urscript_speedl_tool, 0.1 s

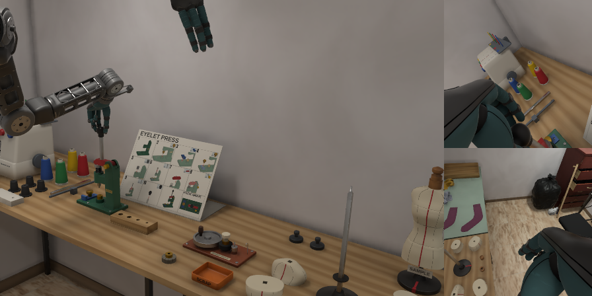R -50 58 1094, 22 88 42, 35 33 -88, 96, tips 15 -12 123, 21 106 124, 4 106 125, -13 107 122. L -445 464 1772, 2 100 0, 70 -1 -71, 37, tips 15 -21 125, 24 -73 126, 6 -72 125, -10 -41 65. Base. Camera 784, 1 28 96, 100 -3 0

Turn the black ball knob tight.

speedl(in_tool([0.000, 0.000, 0.000, 0.00, 0.00, 0.00]), a=5) # right
rq_move(0) # right
set_thumb([0.000, 0.000, 0.000]) # right
set_index([0.000, 0.000, 0.000]) # right
set_middle([0.000, 0.000, 0.000]) # right
set_ring([0.000, 0.000, 0.000]) # right
speedl(in_tool([0.000, 0.000, 0.000, 0.00, 0.00, 0.00]), a=5) # left
rq_move(157) # left
set_thumb([0.000, 0.000, 0.000]) # left
set_index([0.000, 0.000, 0.000]) # left
set_middle([0.000, 0.000, 0.000]) # left
set_ring([0.000, 0.000, 0.000]) # left
set_base([0.000, 0.000, 0.00])
